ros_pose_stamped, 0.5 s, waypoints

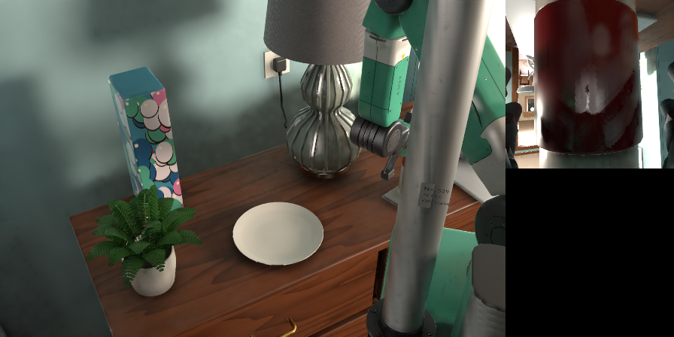R 508 148 164, 77 -36 -53, 42 91 0, 126, tips 18 -74 147, 18 73 147, -18 74 147, -18 -73 147. Camera -549 175 854, 76 27 -60, 30 -95 -4
pose: {position: {x: 0.5077, y: 0.1482, z: 0.1643}, orientation: {x: 0.189, y: 0.853, z: -0.104, w: 0.476}}
gripper: {position: 0.1261}
thumb: {thumb_x: 0.0184, thumb_y: -0.0737, thumb_z: 0.1468}
index: {index_x: 0.0184, index_y: 0.0732, index_z: 0.1471}
middle: {middle_x: -0.0184, middle_y: 0.0740, middle_z: 0.1468}
ring: {ring_x: -0.0184, ring_y: -0.0732, ring_z: 0.1470}

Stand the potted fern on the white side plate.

pose: {position: {x: 0.4968, y: 0.1530, z: 0.1708}, orientation: {x: 0.190, y: 0.862, z: -0.102, w: 0.459}}
thumb: {thumb_x: 0.0184, thumb_y: -0.0740, thumb_z: 0.1471}
index: {index_x: 0.0184, index_y: 0.0736, index_z: 0.1472}
middle: {middle_x: -0.0184, middle_y: 0.0740, middle_z: 0.1465}
ring: {ring_x: -0.0184, ring_y: -0.0737, ring_z: 0.1465}
